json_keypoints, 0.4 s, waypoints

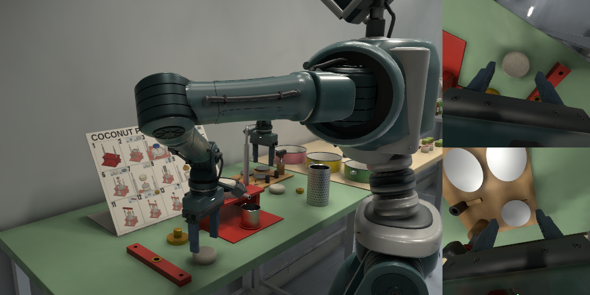R 461 -555 48, 0 0 -100, 94 -34 0, 70. L 356 177 55, 0 0 -100, 9 100 0, 75. Base. Camera -38 929 485, 41 -88 -24, -91 -42 0
{"right": {"points": [460.6, -554.9, 168.0, 418.6, -539.1, 48.0, 502.9, -570.0, 48.0]}, "left": {"points": [355.8, 177.5, 174.8, 359.9, 224.0, 54.6, 351.2, 129.9, 55.0]}, "base": [0.0, 0.0, 0.000]}

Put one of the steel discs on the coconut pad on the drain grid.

{"right": {"points": [460.2, -554.0, 147.7, 418.2, -538.3, 27.7, 502.6, -569.2, 27.8]}, "left": {"points": [355.7, 177.2, 174.9, 359.8, 223.7, 54.7, 351.1, 129.6, 55.1]}, "base": [-0.1, 0.1, 0.000]}
